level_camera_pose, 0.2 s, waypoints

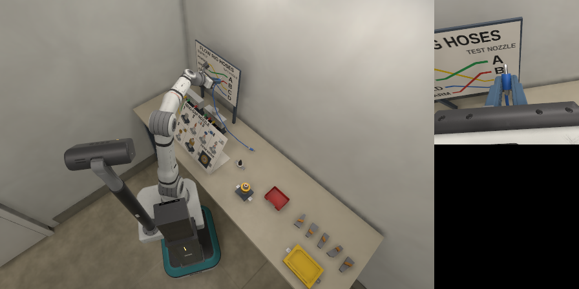R 10 881 1075, 70 50 51, 59 1 -81, 14. Base. Camera 2195, 1 82 57, 100 -1 0
R502720519570550551559501419014 B500500500

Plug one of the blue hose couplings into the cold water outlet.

R492730528569551552560501420000
